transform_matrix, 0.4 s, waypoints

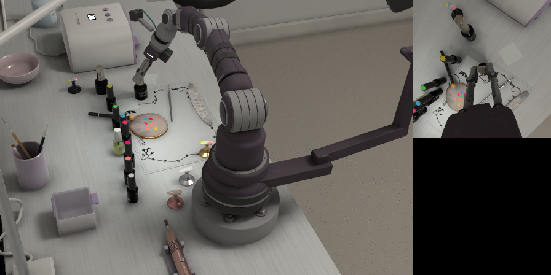R 424 86 70, 31 36 -88, 76 -65 0, 17. Camera -694 312 831, 72 -26 -65, -32 -95 3
matrix: 0.569 0.763 0.306 0.424 0.673 -0.646 0.360 0.086 0.473 0.001 -0.881 0.070; gripper: 0.017

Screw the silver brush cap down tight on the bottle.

matrix: 0.853 0.266 0.449 0.422 0.236 -0.964 0.124 0.087 0.465 0.000 -0.885 0.066; gripper: 0.000
